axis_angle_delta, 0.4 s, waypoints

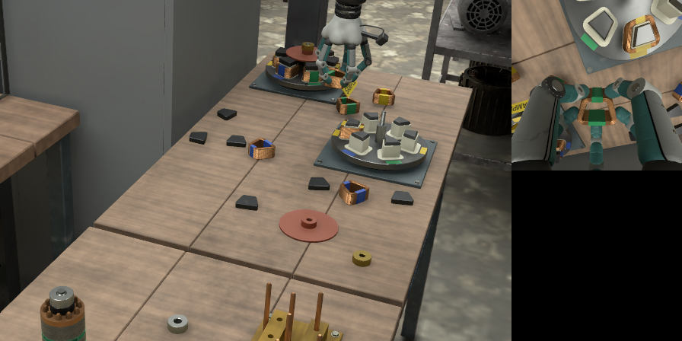R 576 -156 996, 1 -1 -100, 95 30 0, 49, tips 0 -30 145, 29 -9 145, 21 27 146, -20 27 147, -32 -11 145. Base. Camera 219 1644 1707, 26 -84 -47, -94 -32 6

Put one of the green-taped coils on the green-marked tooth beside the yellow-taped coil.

position: -3.8 1.9 0.0; rotation: -0.01 -0.01 -1.00 17.1; gripper: 3.4; thumb: 0.0 1.2 -0.5; index: -1.8 0.4 -0.8; middle: -1.6 -1.1 -0.7; ring: 1.4 -1.8 -1.0; little: 1.5 1.2 -0.7
base: 0.0 0.0 0.0
